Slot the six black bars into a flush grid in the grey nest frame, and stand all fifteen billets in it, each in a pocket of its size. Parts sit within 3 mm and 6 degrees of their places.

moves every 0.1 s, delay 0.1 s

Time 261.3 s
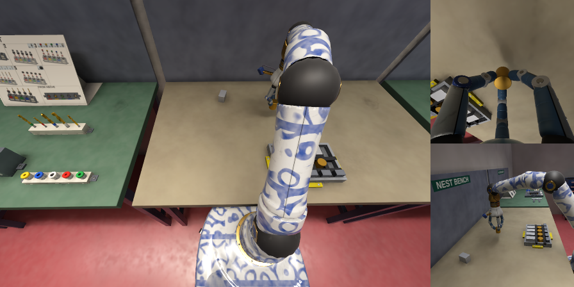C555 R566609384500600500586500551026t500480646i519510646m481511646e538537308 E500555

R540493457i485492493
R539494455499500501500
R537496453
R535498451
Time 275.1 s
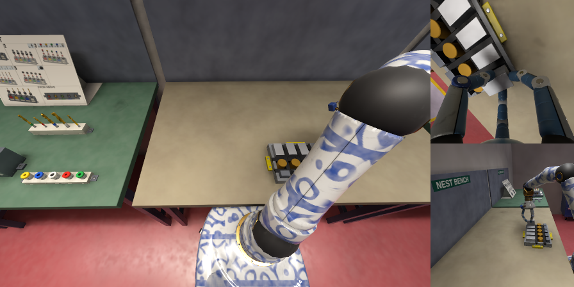C555 R607616340483598495585517550030t500477647i518511646m478514647e555534296 E500555

R499504503494497501500
R500503501
R502502501
R502501502
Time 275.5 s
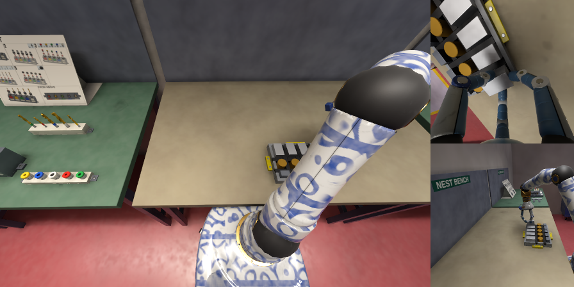C555 R607617341482598489583521551030t500477647i518511646m478514647e556535299 E500555

R502500502
R500500500500500499500
R498502499502500496500
R497503498504500494500t499514495i493495497
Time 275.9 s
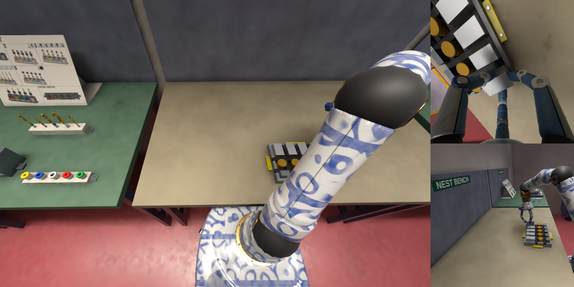C555 R607618341484598490584519551030t500477647i518511646m478513647e556535298 E500555

R496503497506500492500
R496503497506500491500
R496501497504500493500
R497501498503500496500
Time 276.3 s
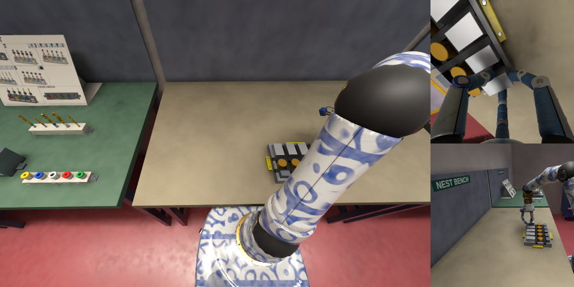C555 R606620340495600498585505552030t500477647i518511646m478513647e551531292 E500555

hold
hold
hold
R501502500
R501504499
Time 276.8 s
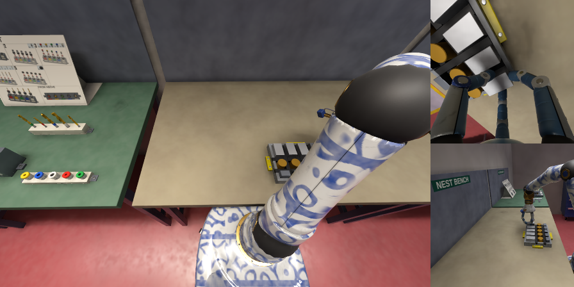C555 R606620340496600499585503552030t500477647i518511646m478513647e550530290 E500555

R501505499
R500504500t499510496i495497498m512490494
R500502500t500504499i498499500m504496499
Rt500499500i501500500m499500500
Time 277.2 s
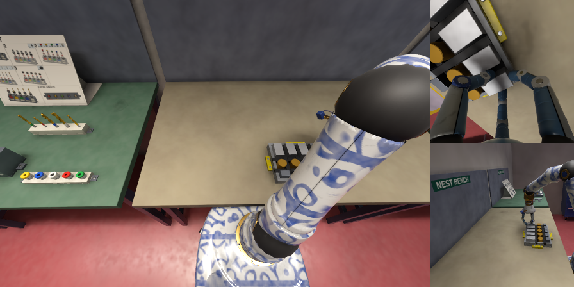C555 R606622340496600499585503552030t500477647i518511646m478513647e550531291 E500555

Rt500499500i501501500m499500500
Rt500498499i502501499m499500499
Rt500498500i503501500m498501500
R500500500t500497500i503502500m497501500
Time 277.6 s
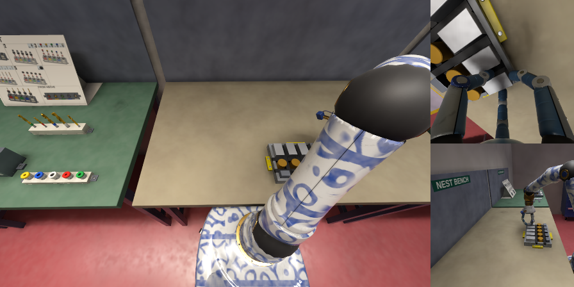C555 R606622340496600499585503552035t500474647i519511646m476515647e550531291 E500555

Rt500497500m497501500
Rt500497500m499500500
Rm501500500
Rt500498500
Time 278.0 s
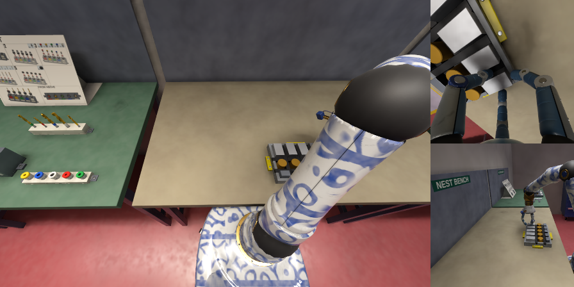C555 R606622340496600499585503552039t500472647i522513646m475515647e550531291 E500555

Rt500498500
R500500500
R501500500
R501499500
R501496500
R500493500t500497500i503502500m498501499
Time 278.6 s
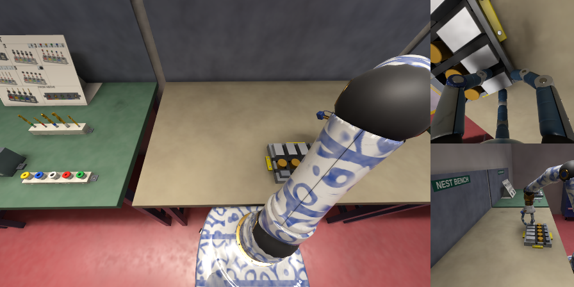C555 R607622340496600499585504552040t500471647i522513646m475515647e551531291 E500555

R500492500i504502500m497501499
R500492500t500498500i504502501
Rm499500500
R500498500i502501500
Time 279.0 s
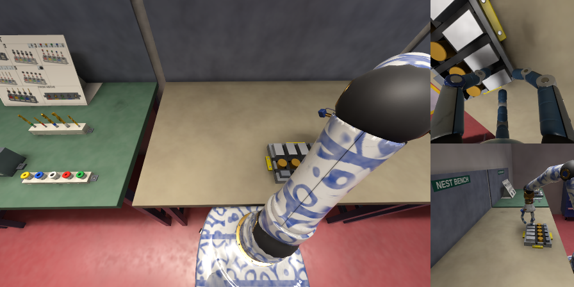C555 R607619340496600499585503552046t500468647i525515646m473516647e550530290 E500555

hold
Rt500501500i501500500
R500499500
R500495500
R500489500t500497500i502501500m498501500
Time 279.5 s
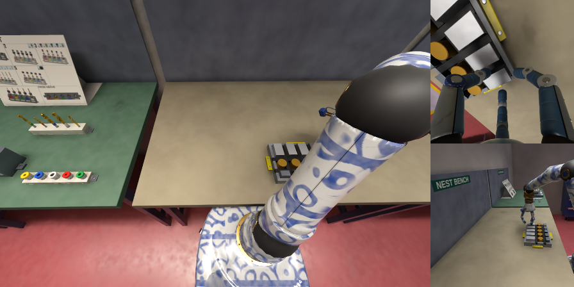C555 R607618340496600499585503552047t500469647i527516647m473516647e550530290 E500555

R496480500t500492500i507504500m493504500
R490472499t500486500i512507500m488506500
R478466496500500499500t500483500i515509500m485508500
R465464494t500482500i516509500m484509500
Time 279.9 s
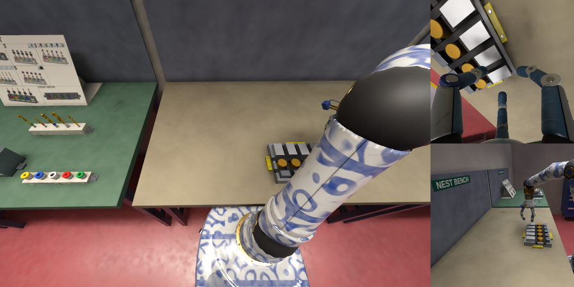C555 R602607339497600500585503552070t500456647i537521647m463521647e546528284 E500555

R454463492500500499500t500482500i517510500m483510500
R448464492500500499500t500482500i517510500m483510500
R450468491500500499500t500481499i517510499m483510499
R457474492499500499500t500482499i516509499m484509499
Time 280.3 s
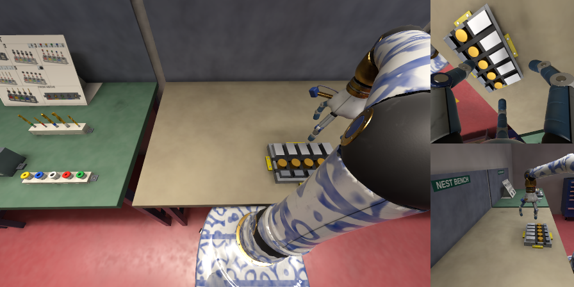C555 R582592336500600501585500552116t500434647i557533647m443533647e539525267 E500555

R466481494t500485499i514508499m486508499
R473487496500500500500t500491500
R483492498
R491495499
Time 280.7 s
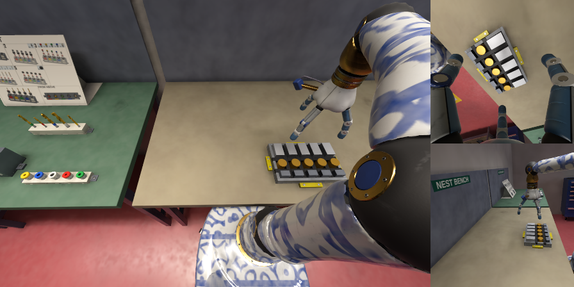C555 R570586334501600501585499552142t500418646i571541646m429541646e536525259 E500555

R497498500
hold
hold
hold
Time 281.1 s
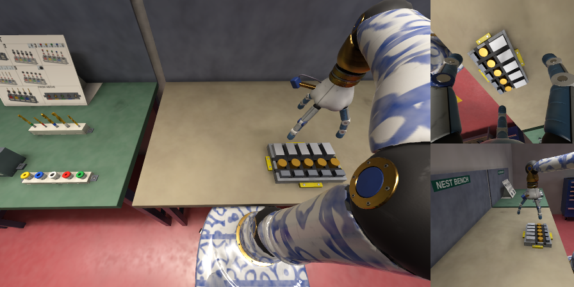C555 R569585333500600500585500552142t500418647i571541646m429541646e536525259 E500555

hold
hold
hold
hold
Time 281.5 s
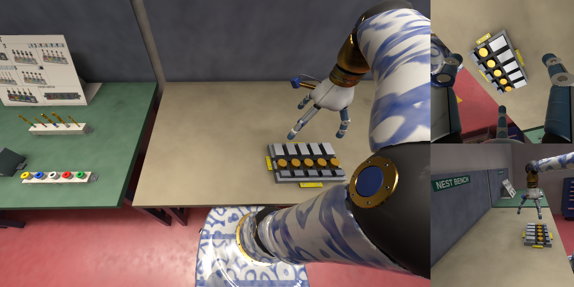C555 R569585333500600500585500552142t500418647i571541646m429541646e536525259 E500555

hold
